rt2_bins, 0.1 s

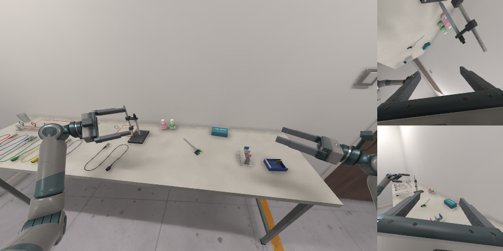R 608 -346 1024, 60 80 -7, 78 -60 -19, 128. L 621 373 1034, 56 -83 -7, 77 48 43, 128. Camera 142 10 1365, 82 9 -57, 11 -99 0

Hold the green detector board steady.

0 128 128 128 128 128 128 0 128 128 128 128 128 128 0
